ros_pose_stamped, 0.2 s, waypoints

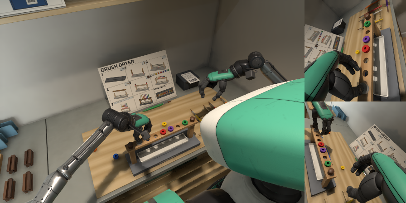R 437 -217 250, 0 25 -97, 72 68 17, 33, tips 15 23 124, 24 71 125, 6 71 125, -10 40 66, -21 39 60. L 443 103 168, 5 1 -100, -49 87 -1, 32, tips 14 -23 124, 24 -71 125, 7 -70 126, -10 -40 66, -21 -39 60. Base. Camera -1 247 763, 68 -30 -66, -44 -89 -5
right_pose: {position: {x: 0.4367, y: -0.2174, z: 0.2503}, orientation: {x: -0.385, y: -0.914, z: -0.115, w: 0.046}}
right_gripper: {position: 0.0332}
right_thumb: {thumb_x: 0.0147, thumb_y: 0.0226, thumb_z: 0.1240}
right_index: {index_x: 0.0241, index_y: 0.0708, index_z: 0.1254}
right_middle: {middle_x: 0.0062, middle_y: 0.0708, middle_z: 0.1254}
right_ring: {ring_x: -0.0098, ring_y: 0.0400, ring_z: 0.0658}
right_little: {little_x: -0.0214, little_y: 0.0388, little_z: 0.0595}
left_pose: {position: {x: 0.4432, y: 0.1031, z: 0.1676}, orientation: {x: -0.252, y: 0.967, z: 0.001, w: 0.027}}
left_gripper: {position: 0.0322}
left_thumb: {thumb_x: 0.0139, thumb_y: -0.0234, thumb_z: 0.1239}
left_index: {index_x: 0.0240, index_y: -0.0709, index_z: 0.1254}
left_middle: {middle_x: 0.0065, middle_y: -0.0704, middle_z: 0.1255}
left_ring: {ring_x: -0.0097, ring_y: -0.0399, ring_z: 0.0660}
left_little: {little_x: -0.0212, little_y: -0.0390, little_z: 0.0597}
base: {forward: 0.0000, left: 0.0000, turn_left: 0.000}

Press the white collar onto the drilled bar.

right_pose: {position: {x: 0.4380, y: -0.2172, z: 0.2499}, orientation: {x: -0.385, y: -0.914, z: -0.114, w: 0.047}}
right_gripper: {position: 0.0329}
right_thumb: {thumb_x: 0.0145, thumb_y: 0.0226, thumb_z: 0.1241}
right_index: {index_x: 0.0241, index_y: 0.0705, index_z: 0.1254}
right_middle: {middle_x: 0.0062, middle_y: 0.0701, middle_z: 0.1253}
right_ring: {ring_x: -0.0099, ring_y: 0.0401, ring_z: 0.0657}
right_little: {little_x: -0.0213, little_y: 0.0388, little_z: 0.0595}
left_pose: {position: {x: 0.4434, y: 0.1038, z: 0.1665}, orientation: {x: -0.252, y: 0.967, z: -0.001, w: 0.026}}
left_gripper: {position: 0.0330}
left_thumb: {thumb_x: 0.0149, thumb_y: -0.0231, thumb_z: 0.1241}
left_index: {index_x: 0.0239, index_y: -0.0702, index_z: 0.1254}
left_middle: {middle_x: 0.0065, middle_y: -0.0705, middle_z: 0.1255}
left_ring: {ring_x: -0.0098, ring_y: -0.0398, ring_z: 0.0660}
left_little: {little_x: -0.0214, little_y: -0.0395, little_z: 0.0593}
